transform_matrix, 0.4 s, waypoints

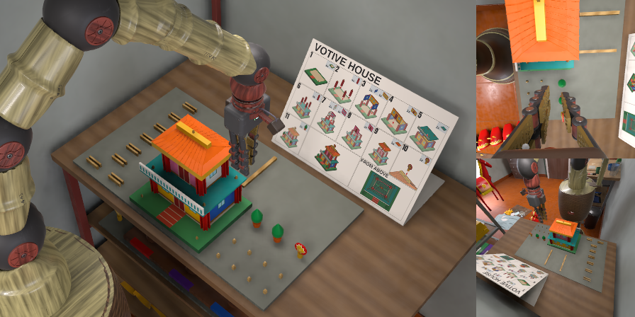R 545 -119 245, -1 1 -100, 100 -6 -1, 20. Base. Camera -306 -777 1461, 52 41 -75, 62 -78 0
matrix: 0.063 0.998 -0.013 0.545 0.998 -0.062 0.015 -0.119 0.014 -0.014 -1.000 0.245; gripper: 0.020
base: 0.000 0.000 0.000

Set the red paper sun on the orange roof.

matrix: 0.063 0.998 -0.004 0.552 0.998 -0.063 0.001 -0.251 0.000 -0.004 -1.000 0.170
